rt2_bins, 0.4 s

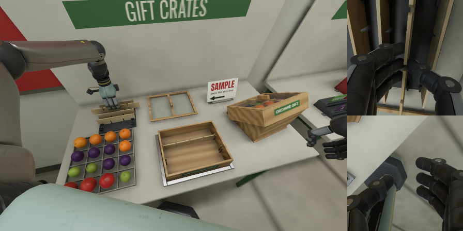R 427 -424 204, -1 0 -100, -26 -97 0, 30, tips 0 -24 144, 23 23 146, 0 23 146, -23 23 146. L 579 449 64, -8 -3 -100, 91 42 -9, 0, tips 0 9 144, 23 -7 147, 0 -7 146, -23 -7 146. Base. Camera 131 15 608, 63 13 -77, 20 -98 0

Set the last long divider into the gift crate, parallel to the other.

0 128 128 128 128 128 128 195 128 128 128 128 128 128 128 128 128 128 128 128 121 110 179 128 128 128 255 128 128 128 128 128 128 128 128 128 128 128 128 128 128 128
